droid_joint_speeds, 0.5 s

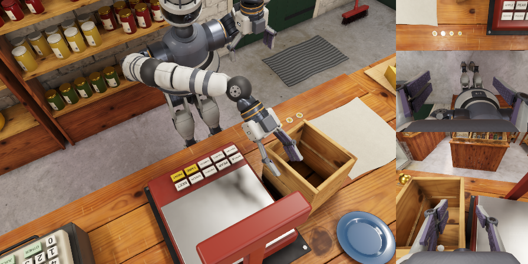R joints 138 0 59 51 -80 -48 44, 672 -1 192, 78 14 -61, 18 -98 0, 60. L joints 167 22 69 79 -36 -107 55, 326 110 277, 0 0 -100, 0 -100 0, 120. Torso joints 413. Camera 969 -313 886, -58 18 -79, 44 89 -12

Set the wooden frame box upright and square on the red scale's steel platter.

[-0.14, -0.09, -0.01, -0.21, 0.03, 0.04, -0.10, 0.80, 0.00, 0.00, 0.00, 0.00, 0.00, 0.00, 0.00, 0.00, 0.000]
